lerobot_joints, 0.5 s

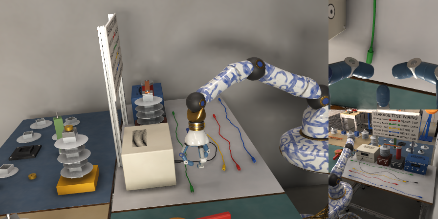R joints -10 56 43 61 -33 68 -126, 584 331 87, 3 12 -99, -99 12 -2, 27, tips 0 -22 132, 18 11 132, -18 10 132. Torso joints 468. Base. Camera 483 1590 787, 15 -93 -34, -99 -13 -9
{"j1.pos": -9.8, "j2.pos": 56.5, "j3.pos": 43.5, "j4.pos": 60.8, "j5.pos": -32.9, "j6.pos": 68.5, "j7.pos": -125.9, "grip.pos": 19, "thumb_x.pos": 0.0, "thumb_y.pos": -22.0, "thumb_z.pos": 132.5, "index_x.pos": 18.3, "index_y.pos": 10.8, "index_z.pos": 132.5, "middle_x.pos": -18.4, "middle_y.pos": 10.3, "middle_z.pos": 132.1, "t1.pos": 467.6, "forward.pos": 0.0, "left.pos": 0.0, "turn_left.pos": 0.0}

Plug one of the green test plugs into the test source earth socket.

{"j1.pos": -19.3, "j2.pos": 64.2, "j3.pos": 42.1, "j4.pos": 48.7, "j5.pos": -38.5, "j6.pos": 77.8, "j7.pos": -140.6, "grip.pos": 19, "thumb_x.pos": 0.0, "thumb_y.pos": -22.4, "thumb_z.pos": 132.4, "index_x.pos": 18.3, "index_y.pos": 10.8, "index_z.pos": 132.6, "middle_x.pos": -18.5, "middle_y.pos": 10.7, "middle_z.pos": 132.4, "t1.pos": 467.6, "forward.pos": 0.0, "left.pos": 0.0, "turn_left.pos": 0.0}
